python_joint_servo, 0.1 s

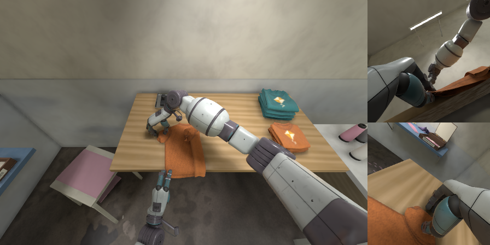R joints 72 14 -60 77 74 -70 -48, 699 140 22, 0 -1 -100, -9 100 -1, 36, tips 22 30 153, 30 86 154, 6 86 155. L joints -8 13 -22 106 21 46 -23, 462 77 7, 98 -13 -18, -17 2 -98, 0, tips 22 -45 154, 32 -63 155, 6 -57 153. Torso joints 489. Base. Head 0 48. Camera 189 0 672, 67 0 -74, 0 -100 0
right.servo_j([1.248, 0.240, -1.046, 1.344, 1.298, -1.224, -0.836])
right.gripper.move(0.036)
right.move_thumb(0.022, 0.030, 0.153)
right.move_index(0.030, 0.086, 0.154)
right.move_middle(0.006, 0.086, 0.155)
left.servo_j([-0.135, 0.224, -0.375, 1.845, 0.368, 0.807, -0.400])
left.gripper.move(0.000)
left.move_thumb(0.022, -0.045, 0.154)
left.move_index(0.032, -0.063, 0.155)
left.move_middle(0.006, -0.057, 0.153)
torso.move(0.489)
base.move(0.000, 0.000, 0.000)
head.move(0.000, 0.837)

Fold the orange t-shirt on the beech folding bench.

right.servo_j([1.248, 0.239, -1.044, 1.342, 1.298, -1.225, -0.838])
right.move_thumb(0.022, 0.029, 0.153)
left.servo_j([-0.134, 0.224, -0.375, 1.844, 0.369, 0.806, -0.399])
left.move_thumb(0.025, -0.077, 0.141)
left.move_index(0.028, -0.041, 0.145)
left.move_middle(0.007, -0.052, 0.150)
